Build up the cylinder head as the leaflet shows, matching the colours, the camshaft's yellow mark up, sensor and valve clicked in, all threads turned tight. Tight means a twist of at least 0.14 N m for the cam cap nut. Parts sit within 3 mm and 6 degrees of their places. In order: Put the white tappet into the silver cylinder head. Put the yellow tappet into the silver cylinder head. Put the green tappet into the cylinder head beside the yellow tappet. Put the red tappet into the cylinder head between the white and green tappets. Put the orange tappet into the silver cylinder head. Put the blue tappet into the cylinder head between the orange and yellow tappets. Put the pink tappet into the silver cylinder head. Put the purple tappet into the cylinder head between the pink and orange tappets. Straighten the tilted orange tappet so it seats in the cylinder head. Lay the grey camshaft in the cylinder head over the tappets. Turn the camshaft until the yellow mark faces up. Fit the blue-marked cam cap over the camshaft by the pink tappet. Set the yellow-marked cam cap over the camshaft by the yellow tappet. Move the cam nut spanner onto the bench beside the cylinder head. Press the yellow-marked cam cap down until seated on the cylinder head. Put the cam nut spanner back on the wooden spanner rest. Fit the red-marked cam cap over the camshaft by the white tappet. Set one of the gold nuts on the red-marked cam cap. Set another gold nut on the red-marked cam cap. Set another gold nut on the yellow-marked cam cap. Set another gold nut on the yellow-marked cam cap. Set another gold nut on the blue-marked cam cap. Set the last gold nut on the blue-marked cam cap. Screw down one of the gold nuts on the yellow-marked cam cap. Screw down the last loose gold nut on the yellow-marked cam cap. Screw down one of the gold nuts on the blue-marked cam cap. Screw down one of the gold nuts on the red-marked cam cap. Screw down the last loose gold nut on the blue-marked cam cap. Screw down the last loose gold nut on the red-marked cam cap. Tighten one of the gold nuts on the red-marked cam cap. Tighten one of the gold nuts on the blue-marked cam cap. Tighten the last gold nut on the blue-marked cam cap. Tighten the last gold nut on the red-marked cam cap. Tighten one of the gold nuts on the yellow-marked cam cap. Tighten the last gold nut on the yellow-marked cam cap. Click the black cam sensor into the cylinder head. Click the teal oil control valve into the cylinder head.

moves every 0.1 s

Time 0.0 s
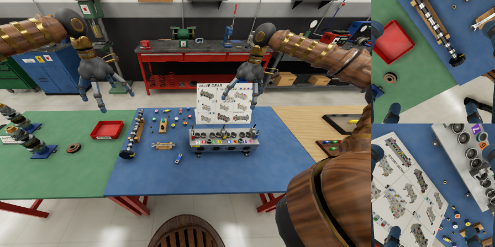C545 R581597407500600500402500480195t500390679i609500679m500609679r391500679e643543324 L405586388500600500598500520195t500610679i610500679m500390679r390500679e354530297 E488545

R499499499 L499499498
Li503500499r497500499
Li513500495r487500495
L500500499i523500489r477500489
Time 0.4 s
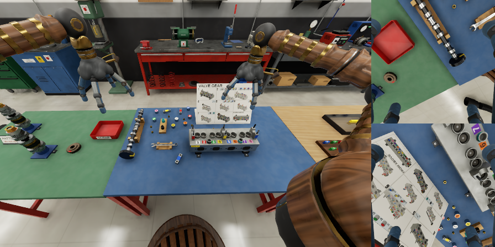C545 R581597407500600500402500480195t500390679i609500679m500609679r391500679e643543324 L405586388500600500598500520195t500610679i618500676m500390679r382500676e354530297 E488545

Li529500483r471500483
Li523500484r477500484
Li513500490r487500490
Li506500495r494500495
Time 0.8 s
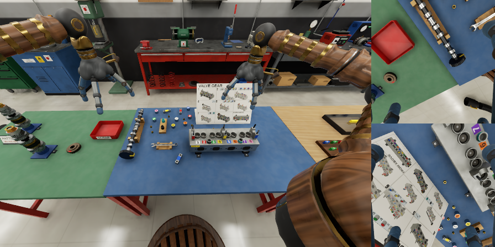C545 R581597407500600500402500480195t500390679i609500679m500609679r391500679e643543324 L405586388500600500598500520195t500610679i643500661m500390679r357500661e354530297 E488545

Li505500496
Li503500497
Ri503500499r497500499
Ri513500494r487500494
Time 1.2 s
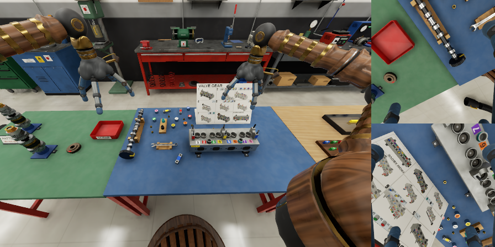C545 R581597407500600500402500480195t500390679i611500678m500609679r389500678e643543324 L405586388500600500598500520195t500610679i646500657m500390679r356500659e354530297 E488545

Ri523500489r477500489
Ri526500486r474500486
Ri521500486r479500486
Ri514500489r486500489
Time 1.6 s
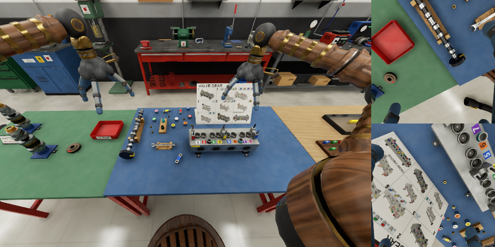C545 R581597407500600500402500480195t500390679i639500663m500609679r361500663e643543324 L405586388500600500598500520195t500610679i646500657m500390679r356500659e354530297 E488545

Ri509500492r491500492
hold
hold
B500500496
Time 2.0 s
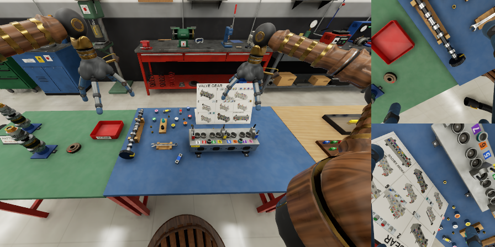C545 R581597407500600500402500480195t500390679i646500657m500609679r354500657e643543324 L405586388500600500598500520195t500610679i646500657m500390679r356500659e354530297 E488545

B502501486
B503502471
B505503457
B506503446
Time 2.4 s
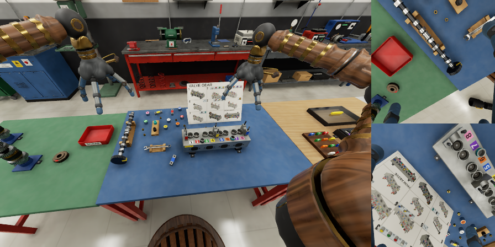C545 R581597407500600500402500480195t500390679i646500657m500609679r354500657e641543327 L405586388500600500598500520195t500610679i646500657m500390679r356500659e353530294 E488545

B507504438
R501499498 B507504432
B508505428
B508505427
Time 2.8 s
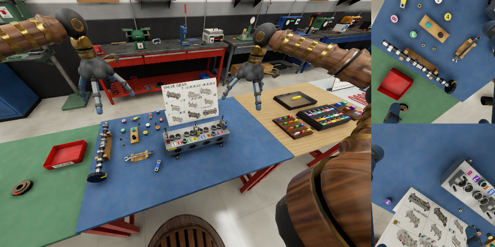C545 R581597407500600500402500480195t500390679i646500657m500609679r354500657e640543327 L405586388500600500598500520195t500610679i646500657m500390679r356500659e353530292 E488545

L499499498 B508504430
B507503436
R499499499 B506503444
B505503454
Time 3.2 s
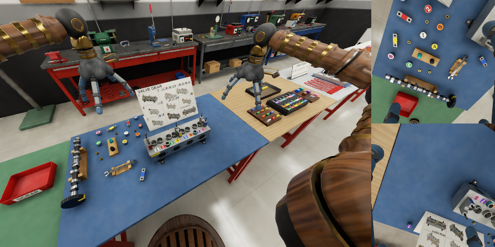C545 R581598407500600500402500480195t500390679i646500657m500609679r354500657e641543326 L405586388500600499598500520195t500610679i646500657m500390679r356500659e353530294 E488545

B503502467
B502501482
hold
hold
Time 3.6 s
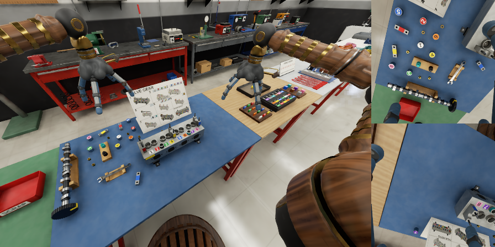C545 R581597407500600500402500480195t500390679i646500657m500609679r354500657e643543324 L405586388500600500598500520195t500610679i646500657m500390679r356500659e354530297 E488545

hold
hold
hold
E507500
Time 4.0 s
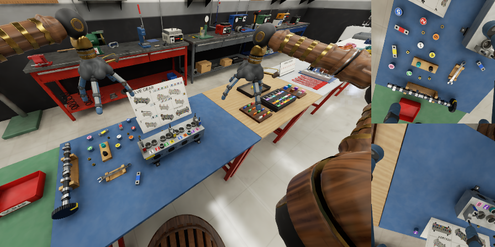C545 R581597407500600500402500480195t500390679i646500657m500609679r354500657e643543324 L405586388500600500598500520195t500610679i646500657m500390679r356500659e354530297 E488545

E530501
E562501
E590502
E603502
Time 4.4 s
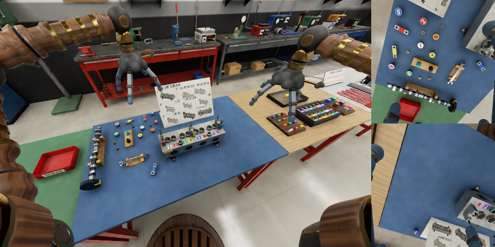C545 R624597379500600500400500507195t500390679i646500657m500609679r354500657e661543283 L449586407500600500600500493195t500610679i646500657m500390679r356500659e376530333 E504546

E594502
E566501
hold
hold
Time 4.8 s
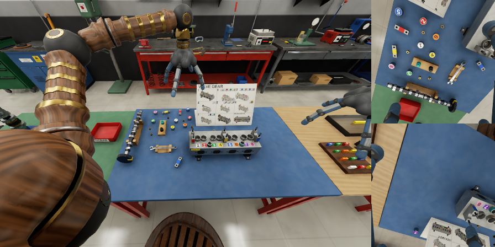C546 R659597339500600500406500534195t500390679i646500657m500609679r354500657e669543236 L499586415500600500594500466195t500610679i646500657m500390679r356500659e409530364 E520546

hold
hold
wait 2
L497502500t500499500m500501500
L496506501t500493500m500507500
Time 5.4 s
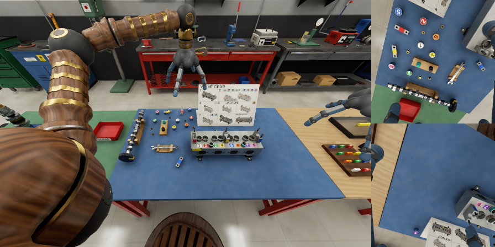C546 R660597338500600500406500535195t500390679i646500657m500609679r354500657e669543235 L500586415500600500594500465195t500609679i646500657m500391679r356500659e410530364 E520546

L495508502t500488500m500512500
L494509502t500489500m500511500
L494512502t500491500m500511500
L493515503t500494500m500511500
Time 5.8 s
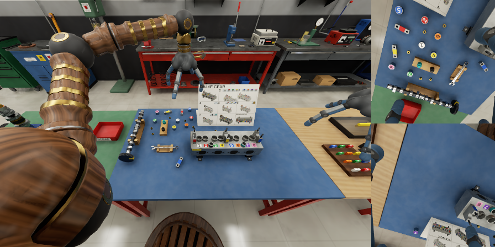C546 R660597338500600500406500535195t500390679i646500657m500609679r354500657e669543235 L499591416500600500594500465172t500596679i646500657m500404679r356500659e408533365 E520546

L492518504t500495500m500511500
L492521505t500495500m500511500e498512503
L491525505t500493500m500511500e498512503
L490526505t500492500m500511500
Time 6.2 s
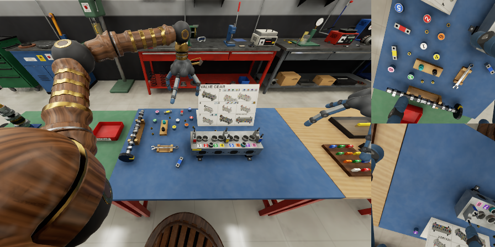C546 R660597338500600500406500535195t500390679i646500657m500609679r354500657e669543235 L496600419500600500594500465151t500589679i646500657m500418679r356500659e406537365 E520546

L490528505t500492500m500511500
L489530505500499500500t500492500m500512500
L490531506t500492500m500512500e496517502
L490532505t500492500m500512500e497516502
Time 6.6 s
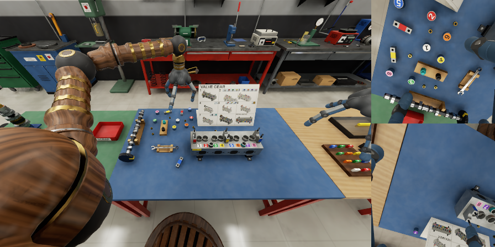C546 R660597338500600500406500535195t500390679i646500657m500609679r354500657e669543235 L492614421500600499594500466126t500578679i646500657m500432679r356500659e403545366 E520546

L491532505t500492500m500512500
L491532504501499500500t500492500m500512500
L491532504t500489500m500513500
L492532502t500488500m500513500e497518501
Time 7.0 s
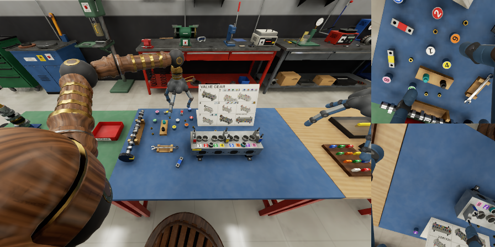C546 R660597338500600500406500535195t500390679i646500657m500609679r354500657e669543235 L488628424499600500594500467101t500567679i646500657m500446679r356500659e400553366 E520546

L493530502t500488500m500513500e500516502
L494528501t500487500m500513500e499516501
L496526500t500487500m500513500e501516502
L497524500t500487500m500506500e502514502
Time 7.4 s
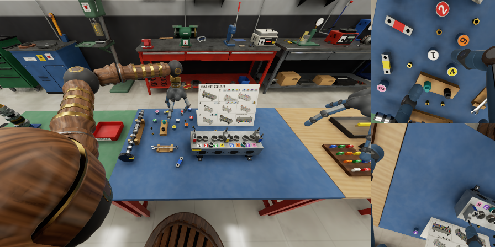C546 R660597338500600500406500535195t500390679i646500657m500609679r354500657e669543235 L486641425500600500594500466069t500551679i646500657m500462679r356500659e399559366 E520546

L497521500t500487499m500505499
L498518500t500487499
L498515499t500496498i499500501m500509497r499500499
L499511499t500489495i494500505m500523490r502500501
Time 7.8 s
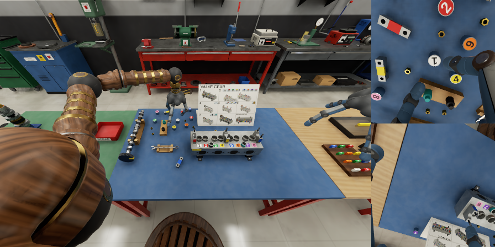C546 R660597338500600500406500535195t500390679i646500657m500609679r354500657e669543235 L485650425500600500594500466049t500536678i646500657m500468678r356500659e399564367 E520546

L499508499t500497501i500500501m500500501r498500498
L499507499t500494498i499500501m500506497r499500499
L499504499t500485494i494500505m500515491r500500499
Lt500501502i502500498m500492503r495500496
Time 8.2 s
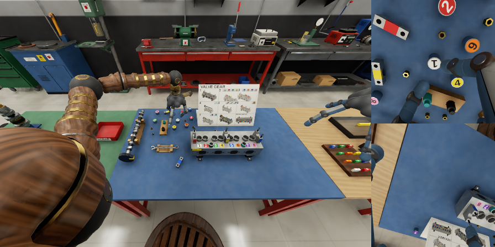C546 R660597338500600500406500535195t500390679i646500657m500609679r354500657e669543235 L485653425500600500594500466026t500527675i643500660m500481673r359500662e399566367 E520546

Lt500506504r495500496
Li505500496r492500492
Lr496500496
hold
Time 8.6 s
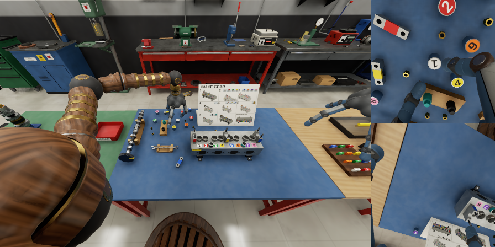C546 R660597338500600500406500535195t500390679i646500657m500609679r354500657e669543235 L485653425500600500594500466044t500532679i647500657m500468679r355500658e399566367 E520546

hold
hold
L499499498
hold
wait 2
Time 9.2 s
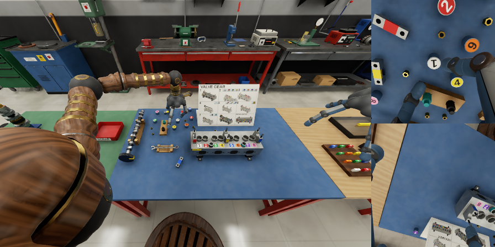C546 R660597338500600500406500535195t500390679i646500657m500609679r354500657e669543235 L485653425500600500594500466045t500533679i646500658m500468679r354500657e399566367 E520546

L500505499500499499500
L500512499e504507502
L499521499e506511503
L499525498e505516502
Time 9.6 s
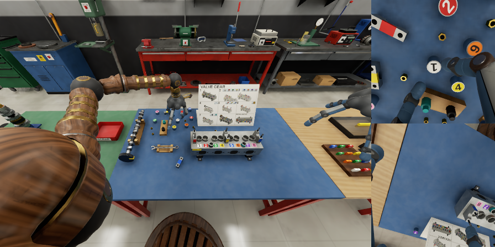C546 R660597338500600500406500535195t500390679i646500657m500609679r354500657e669543235 L485658425500600500595500467045t500533679i646500658m500468679r354500657e399568367 E520546

L499522498e505516502
L499515499e505510502
L499508499e503506501
hold
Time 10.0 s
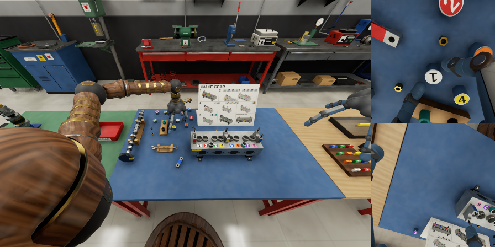C546 R660597338500600500406500535195t500390679i646500657m500609679r354500657e669543235 L485666424500600500594500467045t500533679i646500658m500468679r354500657e400573367 E520546

L499499499
hold
Lt500498500m500503500
L500500499t500495500m500505500
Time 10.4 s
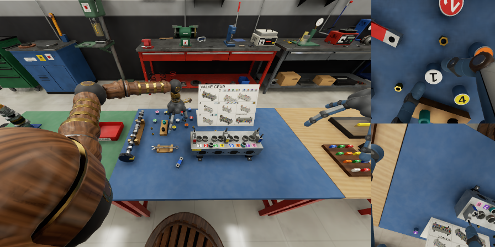C546 R660597338500600500406500535195t500390679i646500657m500609679r354500657e669543235 L485666424500600500595500467043t500532679i646500658m500469679r354500657e400573367 E520546

Lm500505500
L499500499t500496500m500505500
Lt500496500m500505500
Lt500496500m500505500
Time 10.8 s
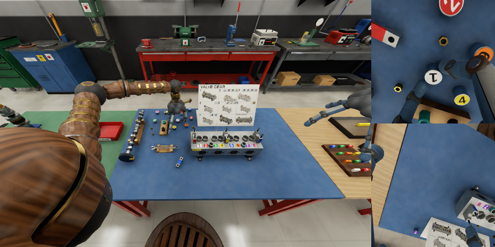C546 R660597338500600500406500535195t500390679i646500657m500609679r354500657e669543235 L485666424500600500595500467031t500526679i646500658m500475679r354500657e400573367 E520546

Lt500496500m500506500
Lt500495500m500506500
Lt500499500m500502499
Lt500497498i499500501m500506496r502500502
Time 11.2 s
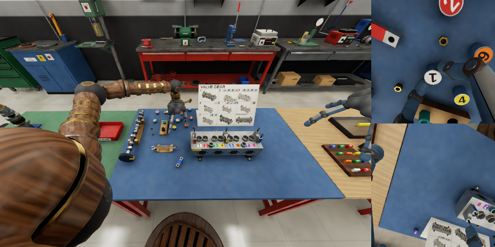C546 R660597338500600500406500535195t500390679i646500657m500609679r354500657e669543235 L485666424500600500595500467027t500524680i646500658m500477680r354500657e399573367 E520546

L500499500t500494496i494500505m500510494r507500506
L500493500i490500508m500509495r508500506
L500484498t500493497r508500506
L501474493500503500500t500494497i492500506m500509496r508500506
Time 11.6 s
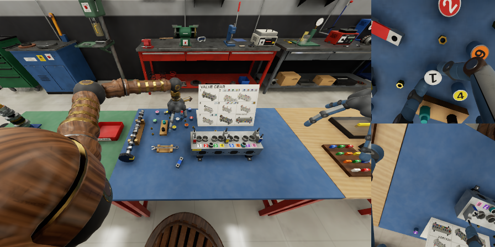C546 R660597338500600500406500535195t500390679i646500657m500609679r354500657e669543235 L485662424500600500594500467025t500523679i637500665m500478679r363500664e399572366 E520546

L504467486500507500500i492500506r508500505e500483501
L511462477500511500500i492500505r508500505e500477500
L516459467499515500500i492500505r508500505e501478500
L520459460499519500500i493500504r508500505e502479500
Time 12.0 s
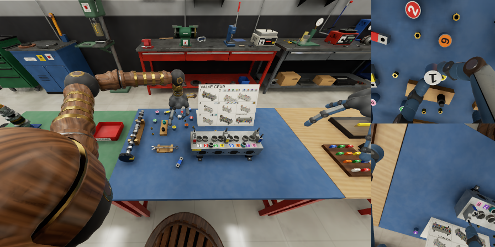C546 R660597338500600500406500535195t500390679i646500657m500609679r354500657e669543235 L491645413501600500586500449025t500523678i627500671m500478679r372500670e397562366 E520546

L523460456500522500500i492500504r508500504e506478501
L526463454499524500500r508500504e510481503
L528465453499525500500i494500503r507500504e515483505
L530467452499525500500i494500503e518483506
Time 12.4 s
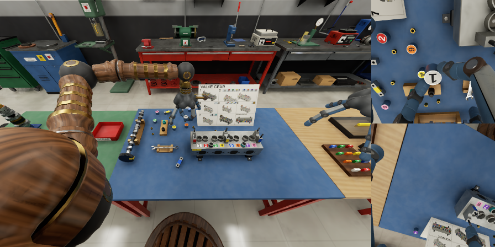C546 R660597338500600500406500535195t500390679i646500657m500609679r354500657e669543235 L502629393500600501562501422025t500523678i620500675m500478679r381500675e400552366 E520546

L531470451499524500500
L531476453499521500500
L531483454499518500500
L526493460499514500500e527497509
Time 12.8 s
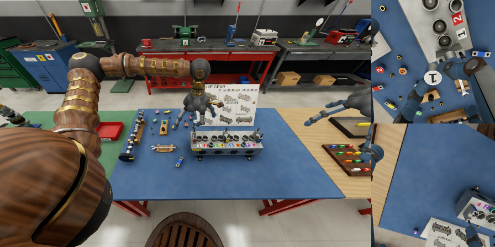C546 R660597338500600500406500535195t500390679i646500657m500609679r354500657e669543235 L516620373500600501536501407025t500523678i616500677m500478679r383500677e410547369 E520546

L520502469499509500500e523501508
L511510481499505500500e515507506
L504512492499503499500e508510504
L500508497e503508502
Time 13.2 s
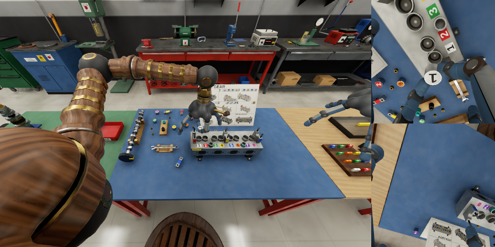C546 R660598338500600500406500535195t500390679i646500657m500609679r354500657e668543235 L520624366500600500529500404025t500523678i616500677m500478679r383500677e416548372 E520546

Le502504501
hold
hold
L498503499
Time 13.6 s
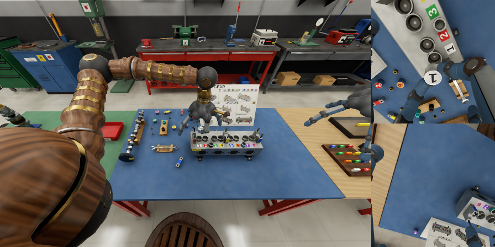C546 R660597338500600500406500535195t500390679i646500657m500609679r354500657e669543235 L520625366500600500529500404025t500523678i616500677m500478679r383500677e416549372 E520546

L498508499
L497513498
L498517497
L498519498
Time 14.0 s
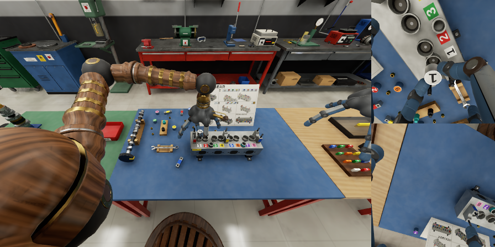C546 R660597338500600500406500535195t500390679i646500657m500609679r354500657e669543235 L520632365500600500529500404025t500523678i616500677m500478679r383500677e416553372 E520546

L498519499e504510502
L499515499500500500500e503508502
L499511499e502505501
L498509499e503507501
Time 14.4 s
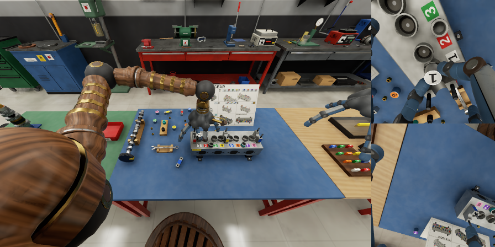C546 R660597338500600500406500535195t500390679i646500657m500609679r354500657e669543235 L520638365500600500529500404025t500523678i616500677m500478679r383500677e416555373 E520546

L498508500e503508501
L498509500e503507501
L499509499e503507501
L499504499e501503500
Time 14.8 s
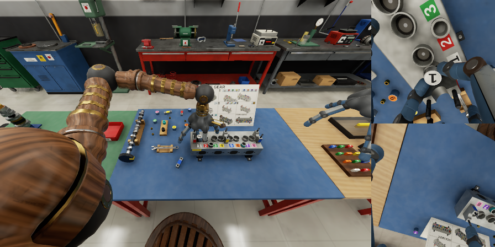C546 R660598338500600500406500535195t500390679i646500657m500609679r354500657e669543235 L520642365500600500529500404025t500523678i616500677m500478679r383500677e416558373 E520546

hold
hold
hold
Lt500496498m499507497r501500500
